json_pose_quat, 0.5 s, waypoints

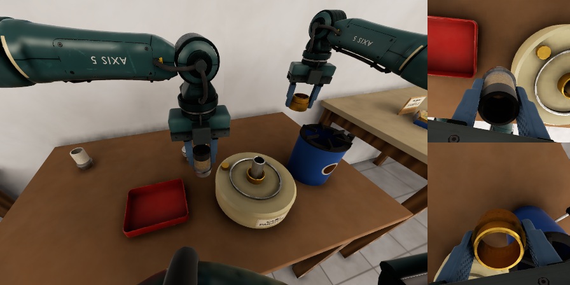R 563 -366 204, 0 0 -100, -30 -95 0, 57. L 382 -26 177, 1 0 -100, 0 -100 0, 38. Base. Head -9 39. Camera 114 -13 440, 77 -12 -63, -15 -99 0
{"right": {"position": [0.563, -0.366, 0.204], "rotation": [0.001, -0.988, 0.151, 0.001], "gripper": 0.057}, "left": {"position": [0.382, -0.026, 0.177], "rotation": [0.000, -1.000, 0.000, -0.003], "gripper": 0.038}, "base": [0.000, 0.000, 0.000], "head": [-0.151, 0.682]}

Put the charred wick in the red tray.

{"right": {"position": [0.562, -0.366, 0.205], "gripper": 0.047}, "left": {"position": [0.382, 0.096, 0.106], "rotation": [0.002, -1.000, 0.000, -0.002], "gripper": 0.001}}
